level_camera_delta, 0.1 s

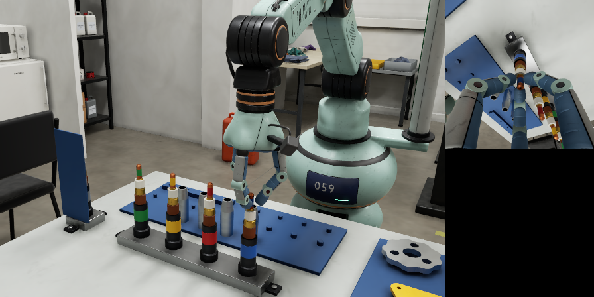R 54 306 664, 0 100 0, -100 0 0, 13, tips 0 -14 146, 13 8 146, -13 8 146. Base. Camera 469, 1 32 95, 100 -2 0

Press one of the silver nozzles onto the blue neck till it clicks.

R500494500500500500518t500488500i509505500m490505500 B500500500
